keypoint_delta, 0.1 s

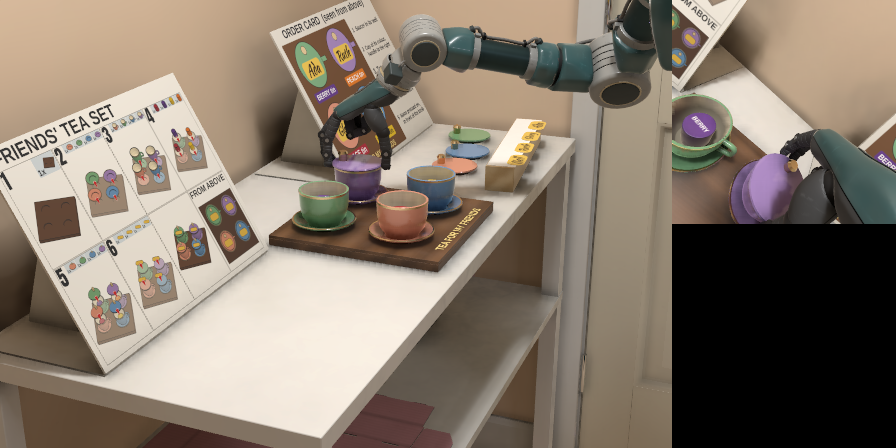R 26 565 1737, 1 100 0, -95 0 32, 81, tips 15 -1 124, 24 94 126, 6 95 125, -10 42 58, -22 41 52. Base. Camera 1433, -1 36 93, 100 2 0

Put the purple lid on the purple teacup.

R501498501504500498495500501t500499500i500503500m500503500r500500500l501499501
